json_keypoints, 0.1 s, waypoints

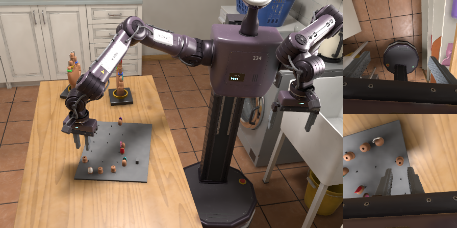R 434 -636 970, 0 0 -100, -18 -98 0, 28. L 536 61 1185, 0 0 -100, 0 -100 0, 110. Base. Camera 1379 -353 1829, -81 3 -59, 0 100 6
{"right": {"points": [433.8, -636.2, 1090.0, 438.3, -612.6, 970.0, 429.7, -659.6, 969.9]}, "left": {"points": [536.1, 61.2, 1305.5, 536.2, -3.6, 1185.4, 536.2, 126.4, 1185.6]}, "base": [0.0, 0.0, 0.000]}

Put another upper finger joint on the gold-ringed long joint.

{"right": {"points": [434.8, -637.6, 1070.2, 438.9, -614.0, 950.2, 430.3, -661.0, 950.2]}, "left": {"points": [538.7, 60.6, 1304.0, 538.6, -4.3, 1183.9, 538.6, 125.7, 1184.0]}, "base": [-0.3, 0.1, 0.000]}
